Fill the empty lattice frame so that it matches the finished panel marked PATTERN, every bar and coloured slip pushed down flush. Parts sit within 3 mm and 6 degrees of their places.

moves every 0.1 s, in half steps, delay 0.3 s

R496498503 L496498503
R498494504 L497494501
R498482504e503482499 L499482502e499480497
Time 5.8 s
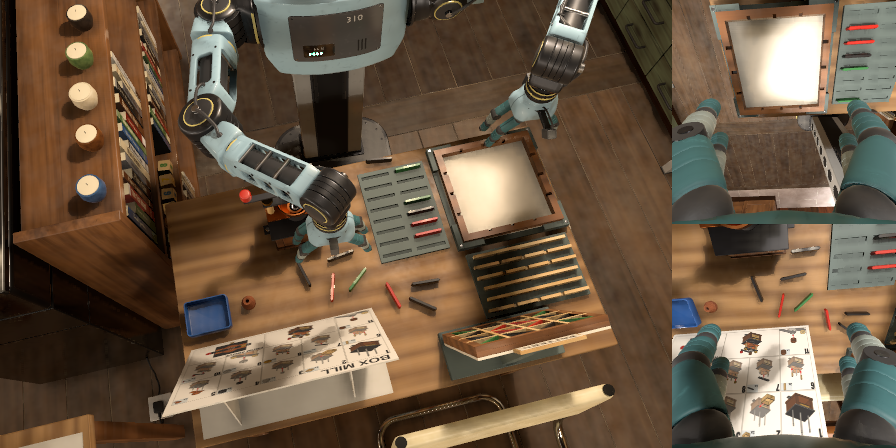C569 R492746329500600500599500516112t519434631i519566631m481566631r481434631e437716377 L588745390500600500401500484112t519566631i519434631m481434631r481566631e612694463

R499464502e503464499 L499464502e499462497
R497446501e503448499 L498446504e499446497
R496434503e504438500 L496432503e496438498
R496432503e506438501 L496432503e496438498
R496436503e504442500 L496436503e497440496
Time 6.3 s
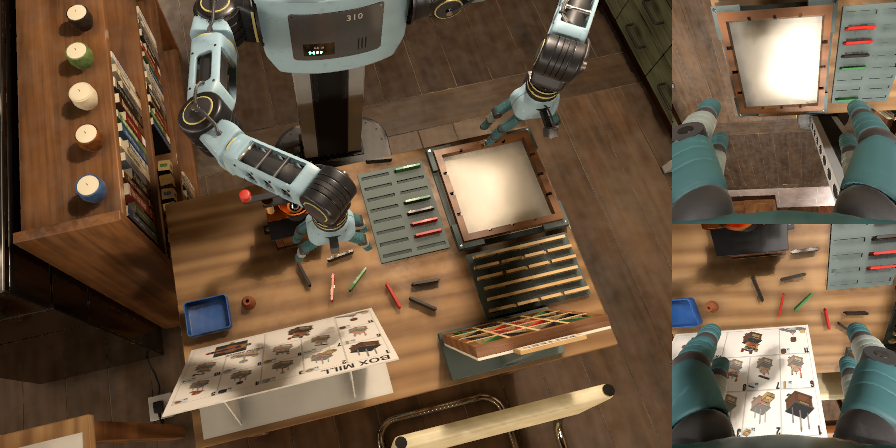C569 R492743329500600500599500516112t519434631i519566631m481566631r481434631e437713377 L588743390500600500401500484112t519566631i519434631m481434631r481566631e612691463

R498440504e504444500 L498440504e499442497
R499442502e503444499 L499442502e499442497
R498448504e500446500 L499448502e499442497
R496462503e498456499 L496460503e502450496
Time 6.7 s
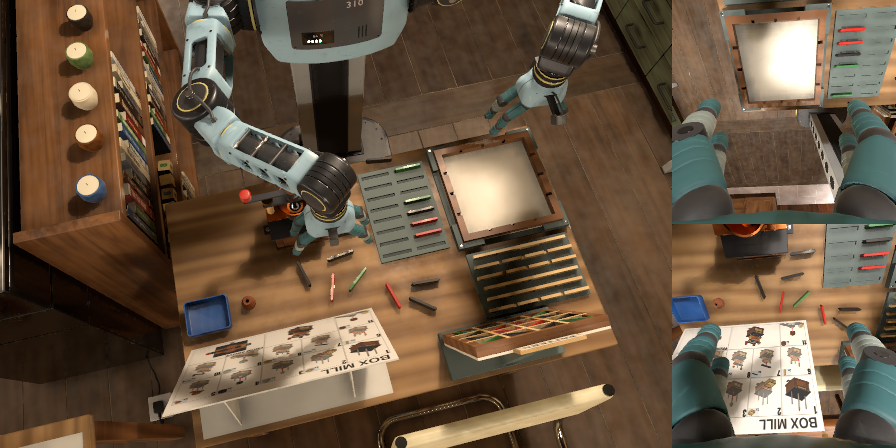C569 R492733330500600500599500516112t519434631i519566631m481566631r481434631e437703377 L588732390500600500401500484112t519566631i519434631m481434631r481566631e612682463

hold
L496490503
hold
hold
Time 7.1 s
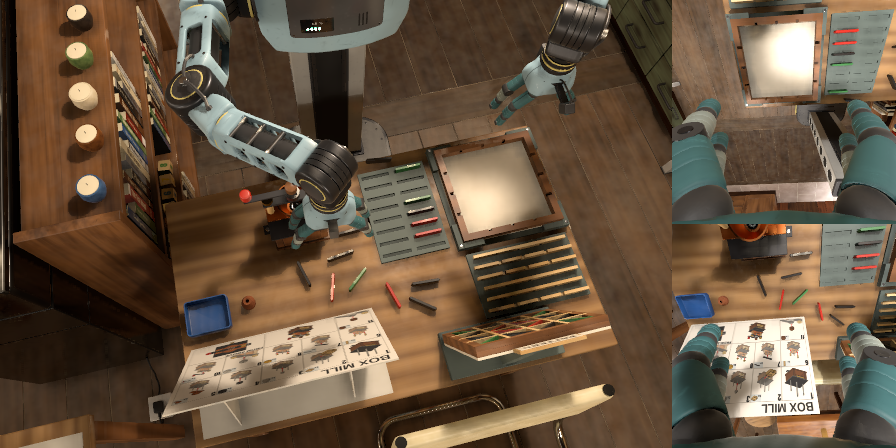C569 R492724330500600500599500516112t519434631i519566631m481566631r481434631e437694377 L588723390500600500401500484112t519566631i519434631m481434631r481566631e612671463

hold
hold
B501499500
B508495501
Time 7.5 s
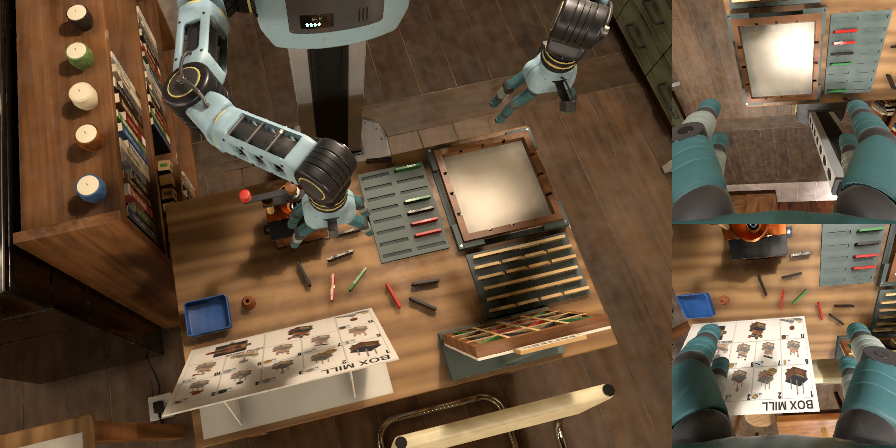C569 R492724329500600500599500516112t519434631i519566631m481566631r481434631e437693377 L588723390500600500401500484112t519566631i519434631m481434631r481566631e612671463

B517490504
B527484506
B536478507
B543474508
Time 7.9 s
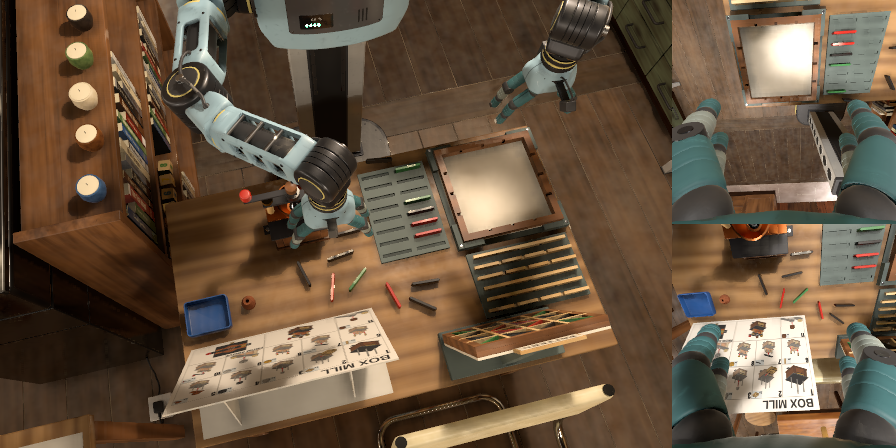C569 R491723328500600500599500516112t519434631i519566631m481566631r481434631e436693376 L587723389500600500401500484112t519566631i519434631m481434631r481566631e611671462

B547471509
B549470509
B550470510
B548471510
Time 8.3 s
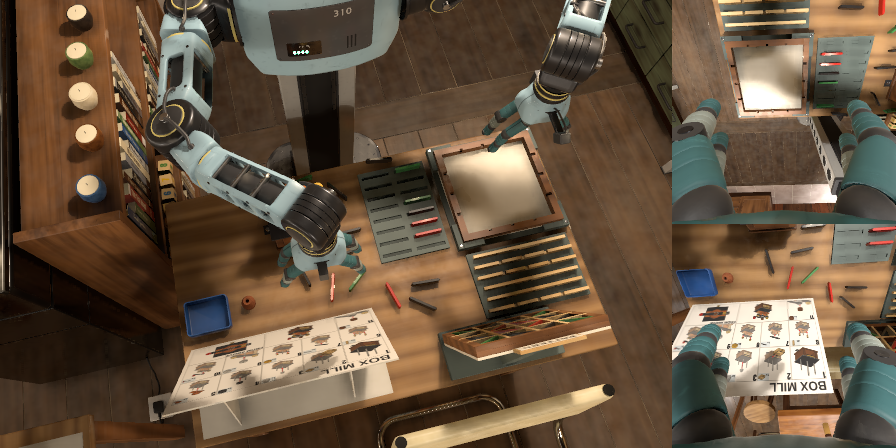C569 R487724309500600500598500518112t519434631i519566631m481566631r481434631e432693359 L582723372500600500402500482112t519566631i519434631m481434631r481566631e605671448

B544473509
B538476507
B531481506
B522487504
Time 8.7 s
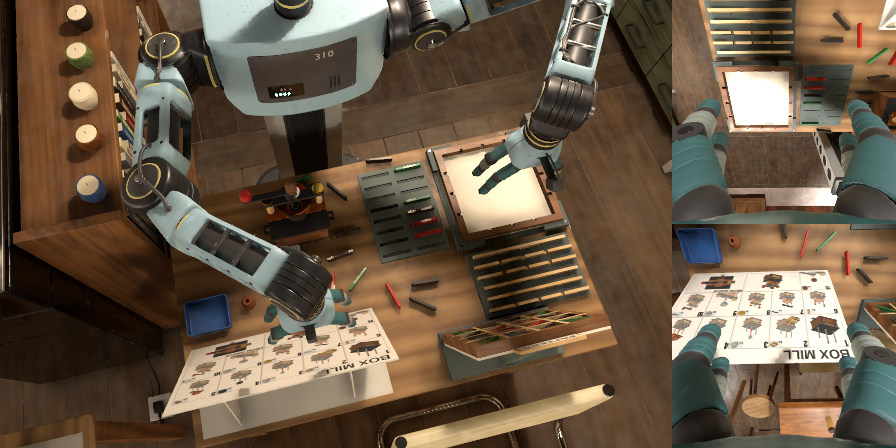C569 R482724283500600500598500521112t519434631i519566631m481566631r481434631e425693328 L575723350500600500402500478112t519566631i519434631m481434631r481566631e595671424

B512493502
hold
hold
hold
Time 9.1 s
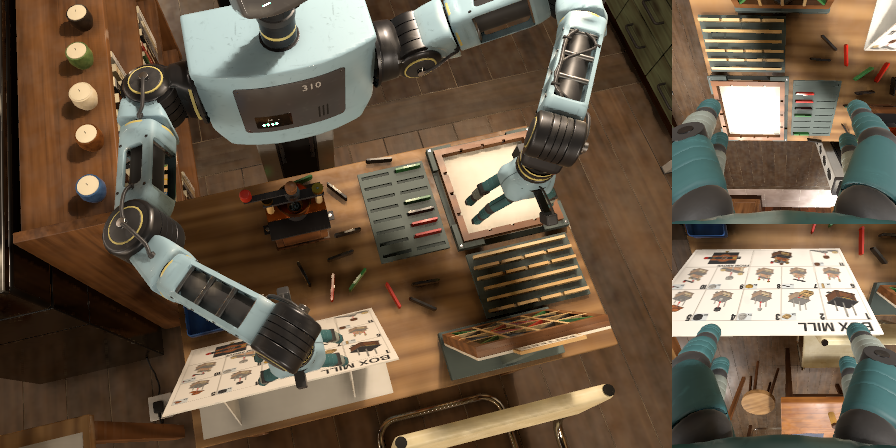C569 R480724272500600500597500523112t519434631i519566631m481566631r481434631e422693317 L571723340500600500403500477112t519566631i519434631m481434631r481566631e591671416

R498500499
hold
hold
hold
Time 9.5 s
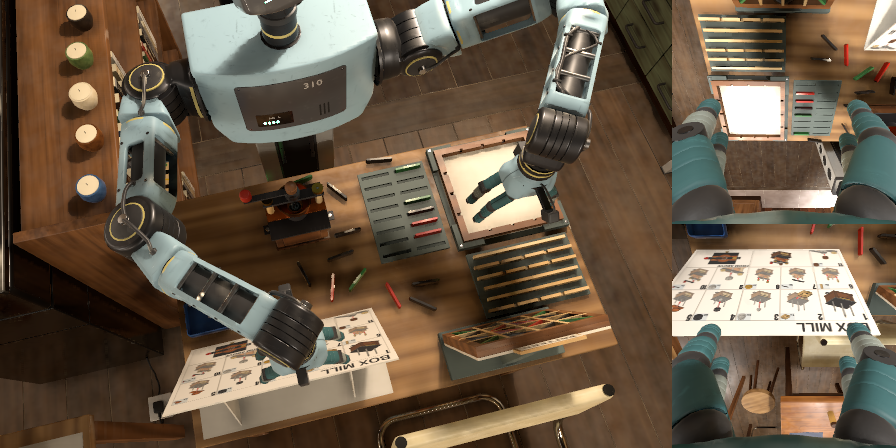C569 R480723274500600500597500523112t519434631i519566631m481566631r481434631e422693316 L572723341500600500403500477112t519566631i519434631m481434631r481566631e591671415

hold
hold
L502500501
L513504501497504501500e501502503
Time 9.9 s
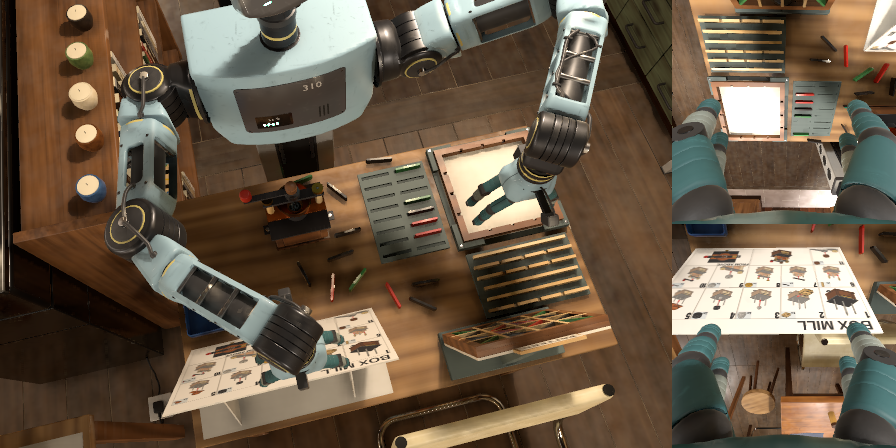C569 R480723273500600500597500523112t519434631i519566631m481566631r481434631e422693316 L572723340500600500403500477112t519566631i519434631m481434631r481566631e591671415

L531512503497508501500e504510512
L551522506494514501500e508520521
L569534510492522502500e511530528
L583546514492530502500e512538533
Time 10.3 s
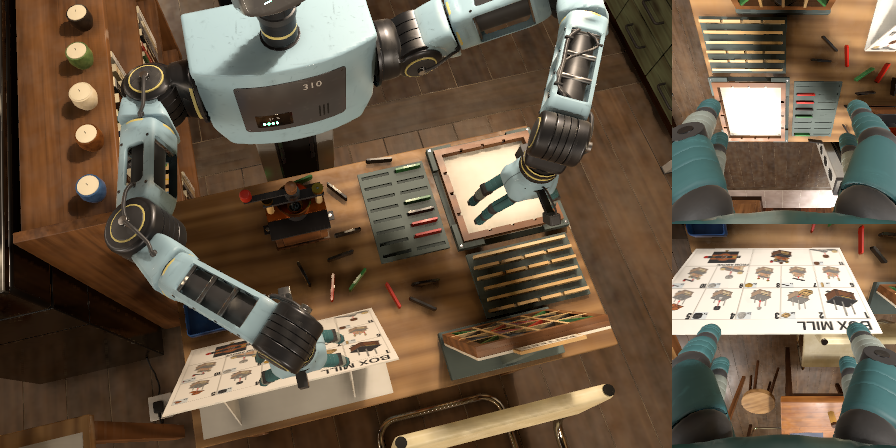C569 R480724272500600500597500523112t519434631i519566631m481566631r481434631e422693316 L574724340499600499402499479112t519566631i519434631m481434631r481566631e591672416

L591562517490536501500e514548535
L592582519490544501500e515558533
L586600521491554499500e516566527
L574616520494564499500e516574519
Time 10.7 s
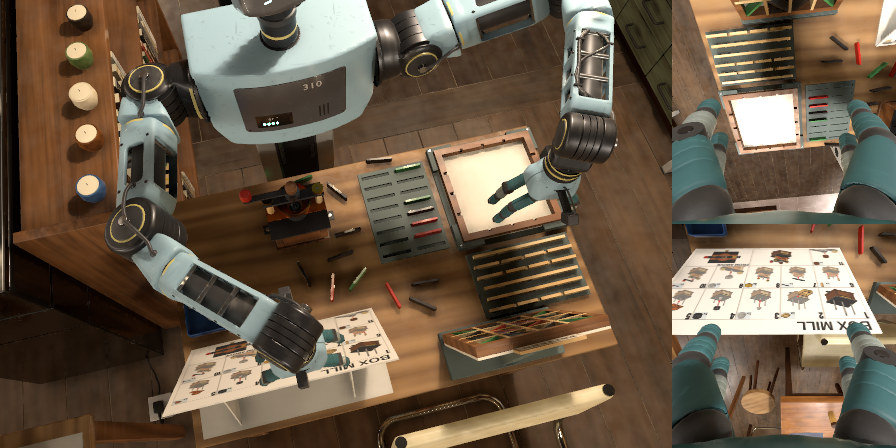C569 R480723273500600500597500523112t519434631i519566631m481566631r481434631e422693316 L587731342497600495400496493112t519566631i519434631m481434631r481566631e593678421

L559628515495574497500e517580503
L539636510498582496500e516582493
L521636501499588494500e515578483
L507632497501590491500e512572470
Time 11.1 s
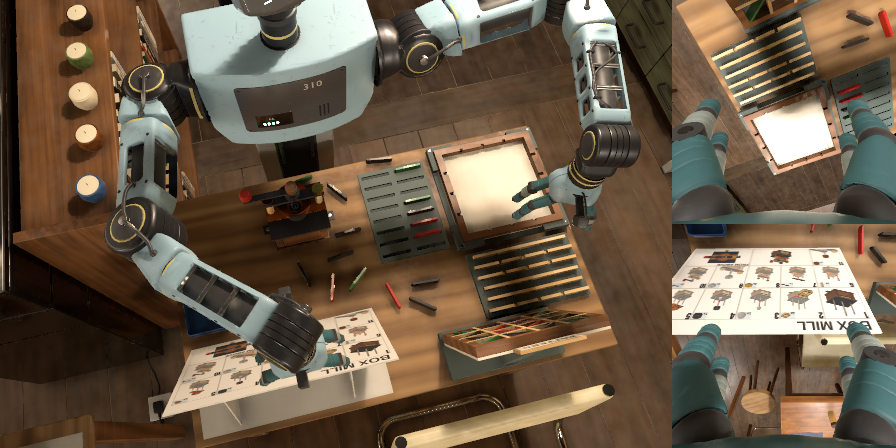C569 R480723273500600500597500523112t519434631i519566631m481566631r481434631e422693316 L600748344494599492404496526112t519566631i519434631m481434631r481566631e596689425

L496622491502592489500
L490610489502590489500
Re506500501 L489594488502584489500e504544463
L487576490502574489500e503532464
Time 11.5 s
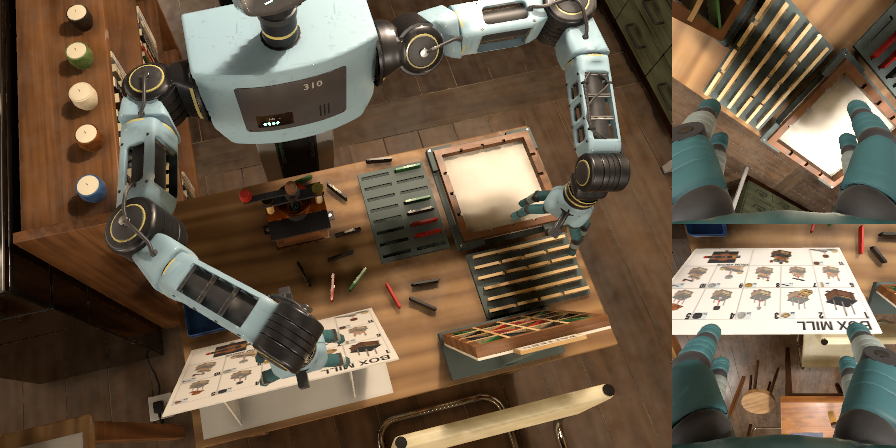C569 R480724273500600500597500523112t519434631i519566631m481566631r481434631e422693316 L603770344493600495428498569112t519566631i519434631m481434631r481566631e598701422

L492556490502562489500e502520466
L493540493502546489500e503514473
L495524497503530492500e501510479
L497510498500516496500e502502489
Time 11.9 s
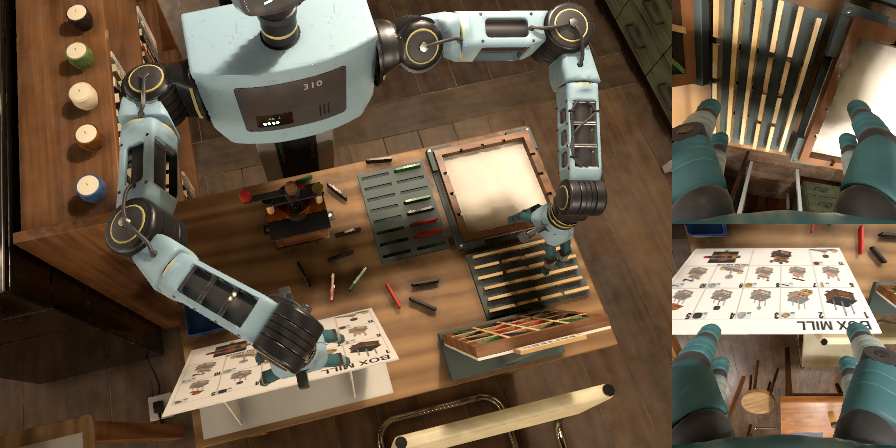C569 R480723273500600500597500523112t519434631i519566631m481566631r481434631e422693316 L602783342496600499460500592112t519566631i519434631m481434631r481566631e598707417

L497504501
hold
hold
hold
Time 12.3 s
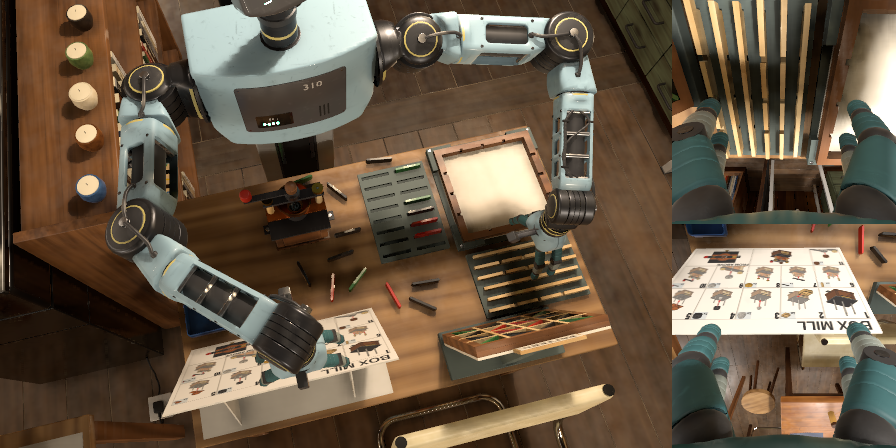C569 R480723273500600500597500523112t519434631i519566631m481566631r481434631e422694316 L601787341500600500477500597112t519566631i519434631m481434631r481566631e598708414

hold
R482500510e479494499 L496512502
R464498520500496500500e451488500 L496528502t500494500i500506500m500506500r500494500
R430498537500492500500e406482503 L496548502t500488500i500512500m500512500r500488500
R400496555500488500500e372474512 L496558502t500488500i500512500m500512500r500488500
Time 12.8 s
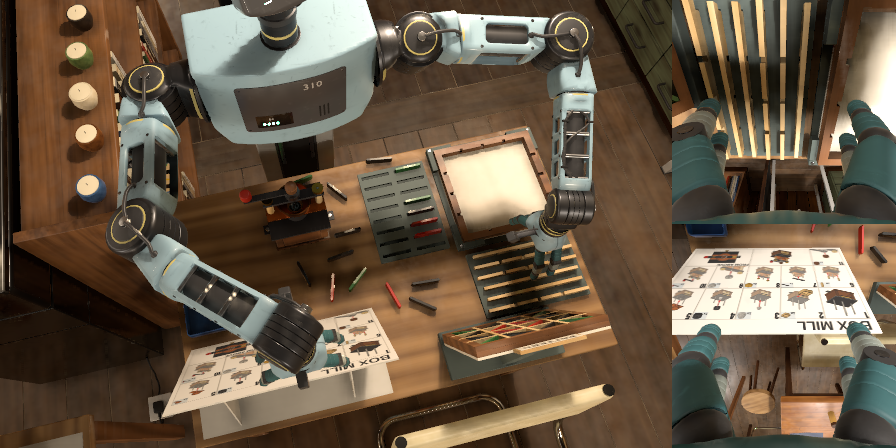C569 R480723273500600500597500523112t519434631i519566631m481566631r481434631e422694316 L601788341500600500477500597112t519566631i519434631m481434631r481566631e598708414

R374496570503484499500e348468528 L495548504t500489500i500511500m500511500r500489500
R360496578503480499500e342464545 L496530502t500489500i500511500m500511500r500489500
R354498583504476500500e349480557 Lt500489500i500511500m500511500r500489500
R354498583504474500500e357498567 Lt500489500i500511500m500511500r500489500
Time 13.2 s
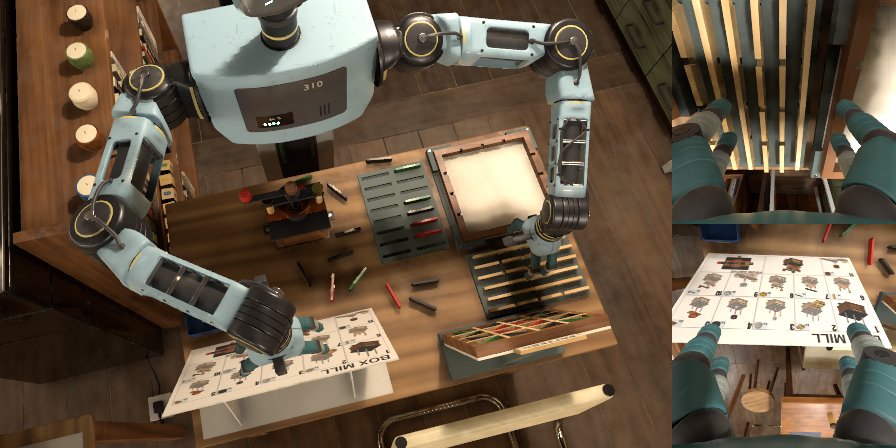C569 R467723280500600498596500528112t519434631i519566631m481566631r481434631e403690318 L601797341500600500477500597091t519553631i519446631m481446631r481554631e598710412

R354498583504472500500 Lt500489500i500511500m500511500r500489500
R354496583504472500500 Lt500489500i500511500m500511500r500489500
R354496583503470502500 Lt500488500i500511500m500511500r500489500
R354496583503472502500 Lt500488500i500512500m500512500r500488500
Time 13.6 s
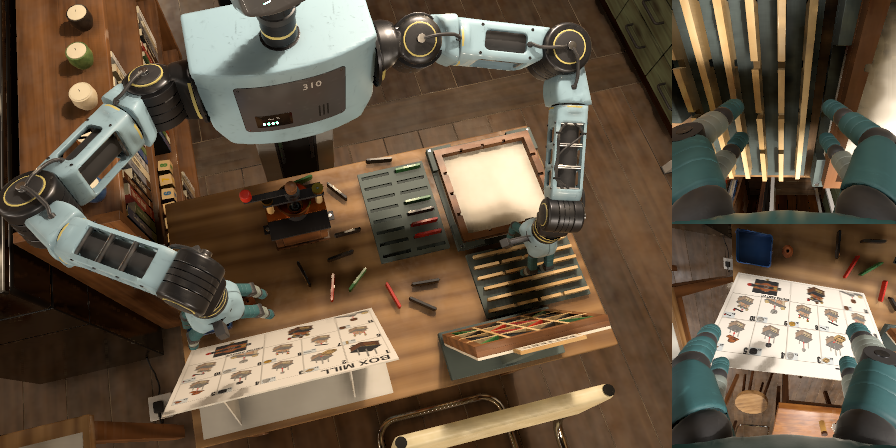C569 R446723291501600498592500540112t519434631i519566631m481566631r481434631e383687325 L601798341500600500477500597068t519541631i519457631m481457631r481543631e598711411

R355496582503472502500 Lt500488500i500512500m500512500r500488500
R355496582503474502500 Lt500487500i500513500m500513500r500487500
R355496582501476503500 Lt500487500i500513500m500513500r500487500
R360496580502478501500 Lt500494499i500513499m500513499r500487499
